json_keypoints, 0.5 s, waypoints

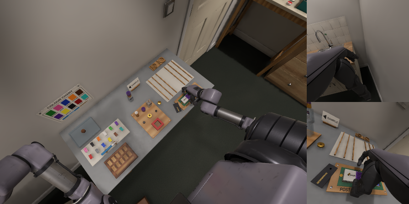R 297 -454 50, 4 12 -99, 94 -34 0, 25, tips 16 19 108, 23 74 110, 5 43 74, -11 40 66, -27 38 59. L 509 393 335, 40 14 -91, 12 -99 -10, 96, tips 15 12 123, 26 -105 124, 5 -106 125, -16 -106 122, -40 -102 103. Base. Camera 200 -40 887, 26 -26 -93, -71 -71 0
{"right": {"points": [291.3, -468.2, 168.6, 275.2, -446.4, 49.5, 317.9, -461.8, 49.6], "thumb": [15.6, 18.5, 108.3], "index": [23.4, 74.5, 109.6], "middle": [5.0, 43.3, 73.9], "ring": [-11.3, 39.7, 65.8], "little": [-27.1, 37.8, 59.3]}, "left": {"points": [461.7, 376.8, 443.4, 516.4, 336.1, 328.9, 502.1, 450.7, 340.1], "thumb": [15.0, 12.0, 123.1], "index": [25.9, -105.4, 124.4], "middle": [5.0, -106.2, 125.3], "ring": [-16.1, -106.4, 121.7], "little": [-39.7, -102.0, 103.2]}, "base": [0.0, 0.0, 0.000]}

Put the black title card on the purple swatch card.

{"right": {"points": [274.1, -429.9, 171.2, 284.9, -403.8, 52.4, 309.0, -442.2, 54.8], "thumb": [15.7, 17.8, 108.3], "index": [23.5, 74.3, 109.6], "middle": [5.0, 43.4, 74.0], "ring": [-11.4, 39.8, 65.7], "little": [-27.1, 37.8, 59.4]}, "left": {"points": [461.7, 377.3, 443.7, 516.5, 336.7, 329.2, 502.1, 451.3, 340.5]}, "base": [0.1, -0.1, 0.000]}
